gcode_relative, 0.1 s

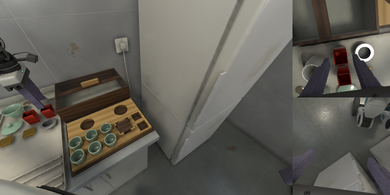R 270 -319 1000, 0 0 -100, 0 100 0, 128. L 386 577 901, 0 -1 -100, -72 -70 1, 55. Base. Camera 150 20 1274, 70 17 -69, 23 -97 0

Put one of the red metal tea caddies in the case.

T2 G91 G1 X-0.5 Y0.1 Z-0.5
